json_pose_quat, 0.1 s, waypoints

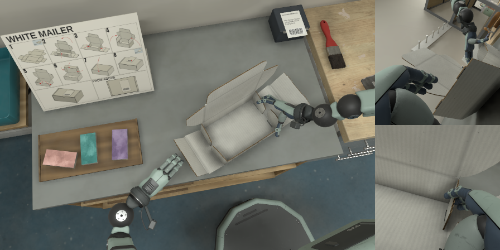R 498 -70 60, -5 57 -82, 99 -6 -10, 81, tips 14 -29 92, 21 105 93, 0 111 90, -11 108 90. L 458 303 107, 35 -60 -72, -20 70 -69, 81, tips 13 11 103, 18 -89 104, 3 -90 105, -11 -90 102. Base. Camera 307 310 1006, 29 -12 -95, -40 -92 -1
{"right": {"position": [0.498, -0.070, 0.060], "rotation": [0.240, -0.703, -0.644, -0.183], "gripper": 0.081, "thumb": [0.014, -0.029, 0.092], "index": [0.021, 0.105, 0.093], "middle": [0.000, 0.111, 0.090], "ring": [-0.011, 0.108, 0.090]}, "left": {"position": [0.458, 0.303, 0.107], "rotation": [0.132, -0.160, 0.912, -0.353], "gripper": 0.081, "thumb": [0.013, 0.011, 0.103], "index": [0.018, -0.089, 0.104], "middle": [0.003, -0.090, 0.105], "ring": [-0.011, -0.090, 0.102]}, "base": [0.000, 0.000, 0.000]}

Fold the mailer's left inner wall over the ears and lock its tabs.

{"right": {"position": [0.498, -0.070, 0.057], "rotation": [0.242, -0.704, -0.643, -0.181], "thumb": [0.013, -0.026, 0.093], "index": [0.018, 0.106, 0.093], "middle": [0.003, 0.108, 0.093], "ring": [-0.010, 0.109, 0.089]}, "left": {"position": [0.459, 0.301, 0.099], "thumb": [0.013, 0.008, 0.104], "index": [0.018, -0.087, 0.105], "middle": [0.003, -0.087, 0.106], "ring": [-0.011, -0.087, 0.102]}, "base": [0.000, 0.000, -0.001]}
